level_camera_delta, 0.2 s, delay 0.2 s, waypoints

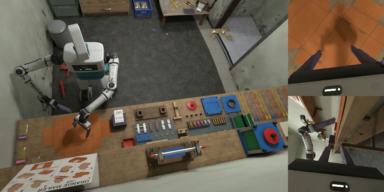R -522 1564 468, 92 0 -39, 0 100 0, 39. L -385 1530 277, -25 90 -36, -81 0 59, 128. Base. Camera 2326, 10 92 38, 99 -10 0

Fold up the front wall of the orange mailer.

R500500500500500500499 L500522501501499500500 B500500500
